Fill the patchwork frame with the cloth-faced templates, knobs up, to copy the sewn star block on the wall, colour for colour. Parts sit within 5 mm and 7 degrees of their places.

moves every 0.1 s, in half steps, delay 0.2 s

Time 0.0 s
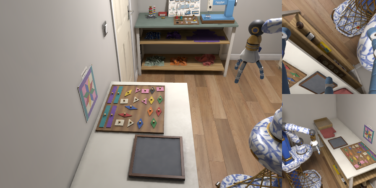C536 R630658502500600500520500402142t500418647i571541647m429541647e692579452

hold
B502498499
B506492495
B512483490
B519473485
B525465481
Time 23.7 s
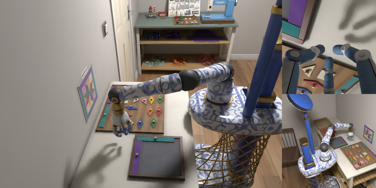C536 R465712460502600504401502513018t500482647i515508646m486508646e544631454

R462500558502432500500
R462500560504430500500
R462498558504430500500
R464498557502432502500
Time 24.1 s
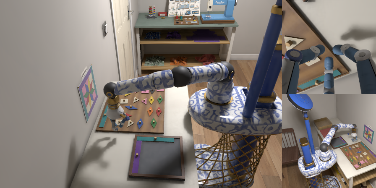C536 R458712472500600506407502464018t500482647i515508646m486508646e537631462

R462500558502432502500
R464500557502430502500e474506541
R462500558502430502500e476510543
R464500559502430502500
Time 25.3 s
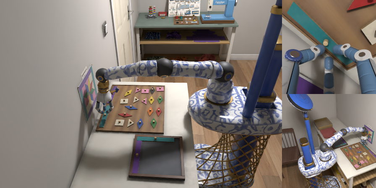C536 R436713506490599502522504402018t500482647i515508646m486508646e522638495

hold
hold
R500500500500500500500
hold
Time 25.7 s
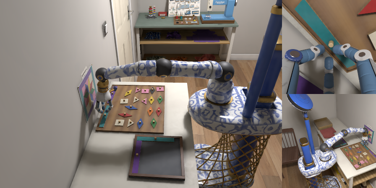C536 R435713508489599501527504404018t500482647i515508646m486508646e521639497

hold
R504512500
R506524500
R504530500
R502528500t500504500i499499501m502499501
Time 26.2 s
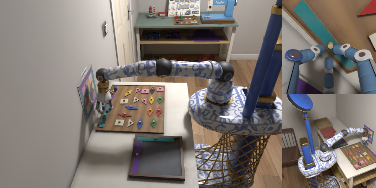C536 R435716508489599501527504404018t500482647i515508646m486508646e521639496

R500522500t500506500i497498501m503498501
R500514500i496498500m504498500
Rt500506500i495497500m505497500
Rt500501500i495497500m503498500
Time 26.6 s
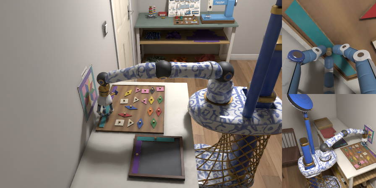C536 R435720508489599501527504404013t500487647i513507647m487507647e521641496

Rm501500499
Rt500505498i497498498m505497497
Rt500509495i493497495m510495494
Rt500512494i490495493m513492492
Rt500508496i493496496m509494495
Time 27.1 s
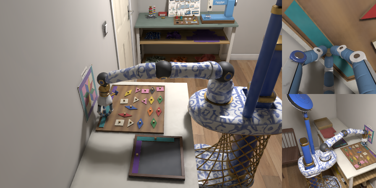C536 R436721508489599501527504404009t500488647i510505647m488507647e521641496

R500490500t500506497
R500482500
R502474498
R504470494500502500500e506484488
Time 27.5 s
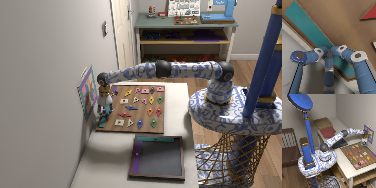C536 R435720508489599501527504404007t500489647i510506646m489507647e521640496

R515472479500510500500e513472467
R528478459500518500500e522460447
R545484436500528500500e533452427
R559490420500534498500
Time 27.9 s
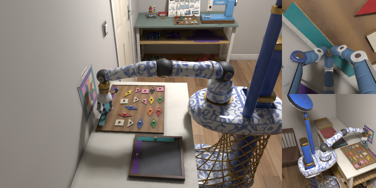C536 R437715506489599502524504403007t500489647i510506646m489506647e523637493

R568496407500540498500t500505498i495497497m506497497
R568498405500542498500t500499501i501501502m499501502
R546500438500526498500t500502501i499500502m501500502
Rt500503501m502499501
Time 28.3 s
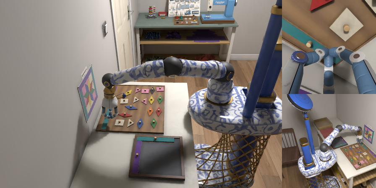C536 R448713490490599504501504400000t500492645i507504645m493503645e531626476

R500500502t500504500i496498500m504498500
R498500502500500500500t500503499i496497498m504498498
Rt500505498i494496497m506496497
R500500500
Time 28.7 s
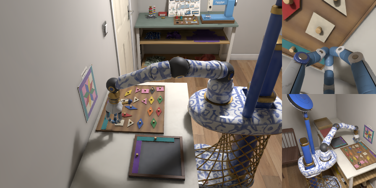C536 R454713482491599505489504401000t500493647i507505648m493504647e536624470

hold
R496498506
R491498514500498500500i494496497
R479500529498494498500
R468500545498490496500
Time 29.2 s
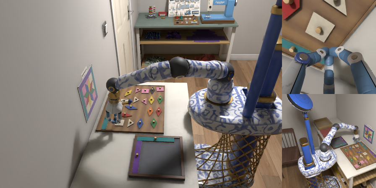C536 R453712483490599505489504401000t500493647i507504647m493504647e535624470

R456498560498488496500t500503498i496498497m504498497
R449496568496486496500t500496499i502501499m498501499
R453498564496488496500t500491499i507504499m493504499
R464500551498490498500t500490500i508504500m492505500
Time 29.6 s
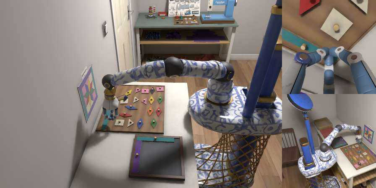C536 R447712491493600503495503400000t500493647i506504647m493504647e529628479

R477498531498492500500t500493500
R487498519
R492500510i502501500
R498500502500500500500
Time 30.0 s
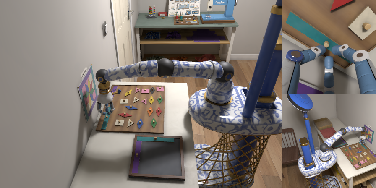C536 R439712502495600501503501400016t500483647i513508647m486508646e523637492

hold
hold
R500516500
R502534500
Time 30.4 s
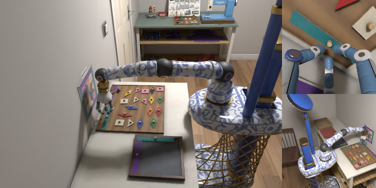C536 R439712503494600501504501400019t500483647i515509647m485509647e522638494

R502538500
R500530500t500503500i497499500m503498500
R500522500t500505500i496497500m505497500
R500514500t500505500i496497500
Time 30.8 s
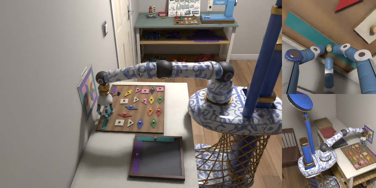C536 R439717503494600501504501400019t500483647i515509647m485509647e522640494

Rt500505500i495497500m505497500
Rt500505500i495498500m505497500
Rt500502499i497499498m503498498
Rt500505497i494496496m507496495
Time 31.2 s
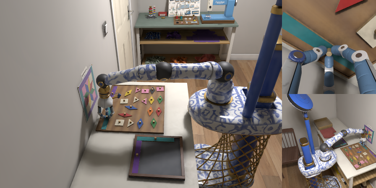C536 R439720503494600501504501400010t500487647i511506647m489507647e521642494

Rt500508495i490494493m511493492
Ri489494493m512493493
hold
R500490500m511494494
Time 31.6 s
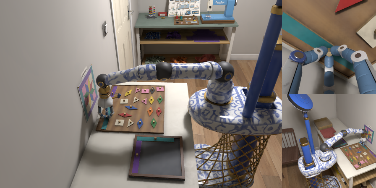C536 R439721503494600501504501400007t500489646i510506646m490506646e521642494

R500482500i490494494
R502474498
R506472494500502500500
R517474477500510500500e511474466
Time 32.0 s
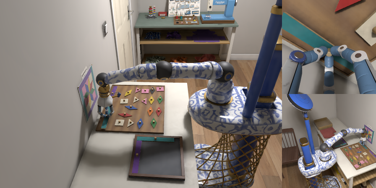C536 R439717503494600501504501400007t500489646i510505646m490506646e522640493

R530478459500520500500
R547486434500530500500
R563490415500540498500
R572494403500546498500
